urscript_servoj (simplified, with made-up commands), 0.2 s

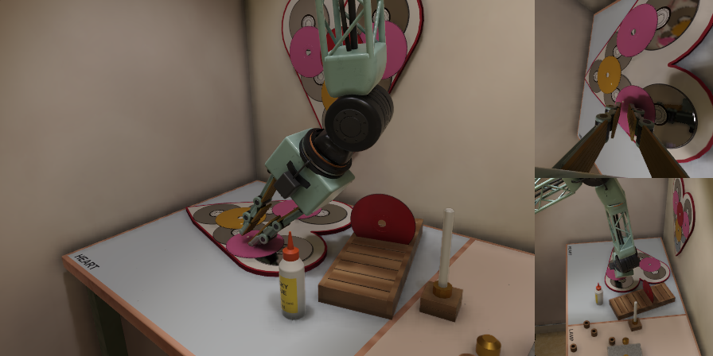R joints 0 58 113 -105 -44 104, 704 232 40, -6 67 -74, 7 -73 -68, 19. Torso joints 230. Camera 192 -330 411, 67 67 -32, 69 -72 -6
servoj([-0.0059, 1.0100, 1.9662, -1.8321, -0.7728, 1.8122])
rq_move(227)
set_torso([0.230])

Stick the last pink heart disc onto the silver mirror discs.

servoj([-0.0090, 0.9936, 1.9763, -1.8303, -0.7719, 1.8143])
rq_move(226)
